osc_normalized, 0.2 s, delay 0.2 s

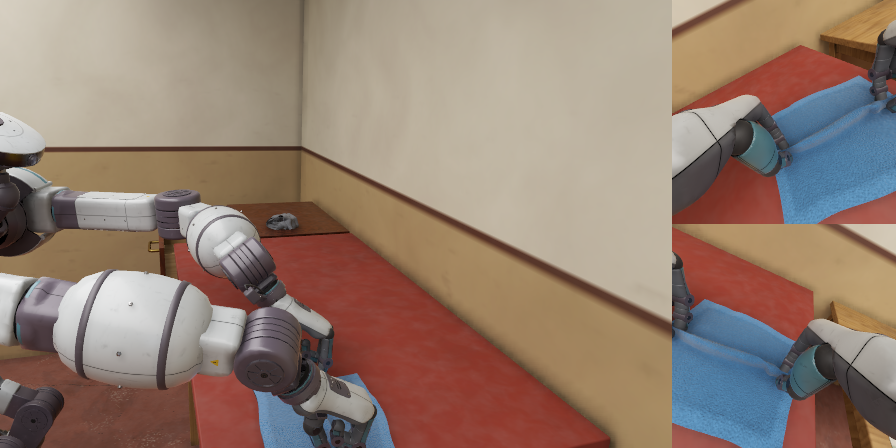R 950 -544 821, -6 16 -99, 99 16 -3, 0, tips 22 48 152, 24 71 153, 9 56 79. L 911 -335 821, 0 -18 -98, -99 -16 3, 0, tips 22 -47 152, 25 -70 153, 9 -55 79. Base. Camera 889 -1244 1379, 7 96 -26, 100 -6 4

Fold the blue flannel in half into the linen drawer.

[0.000, -0.003, 0.092, 0.001, -0.009, 0.000, 1.00, 0.000, 0.000, 0.000, 0.000, 0.000, 0.000, 0.000, 0.000, 0.000, -0.006, 0.000, 0.091, 0.001, -0.009, 0.000, 1.00, 0.000, 0.000, 0.000, 0.000, 0.000, 0.000, 0.000, 0.000, 0.000, 0.000, 0.000, 0.000]
